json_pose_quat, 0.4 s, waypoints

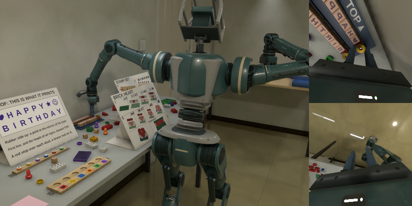R 339 -300 345, 1 1 -100, -88 -48 -1, 31. L 94 719 42, -1 1 -100, 73 68 1, 27. Base. Camera -1398 -423 633, 87 41 -27, 43 -90 2
{"right": {"position": [0.339, -0.300, 0.345], "rotation": [0.006, -0.861, 0.509, -0.002], "gripper": 0.031}, "left": {"position": [0.094, 0.719, 0.042], "rotation": [0.005, -0.401, -0.916, -0.006], "gripper": 0.027}, "base": [0.000, 0.000, 0.000]}

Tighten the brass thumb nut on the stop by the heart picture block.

{"right": {"position": [0.339, -0.301, 0.345]}, "left": {"position": [0.094, 0.717, 0.042], "rotation": [0.003, -0.318, -0.948, -0.002], "gripper": 0.037}, "base": [0.000, 0.000, 0.001]}
